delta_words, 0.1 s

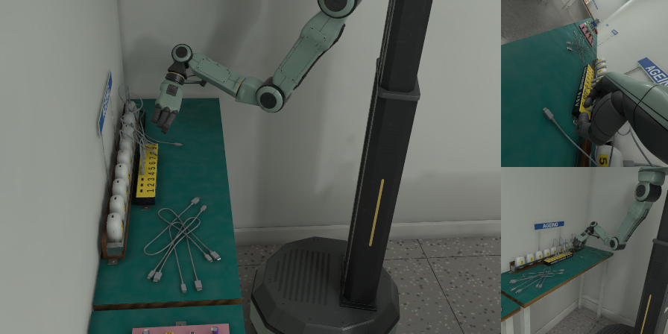R -257 1046 1755, -32 94 -13, 0 -14 -99, 4, tips 23 39 128, 24 74 131, 8 52 89, -13 48 80. Base. Camera 1114, 2 56 83, 100 -4 0

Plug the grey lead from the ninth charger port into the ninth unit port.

R right 4 down 10 away 9 tipaway 2 cw 3 tipright 14 open 1t500499500i500500500m500500500r500500500 B500500500
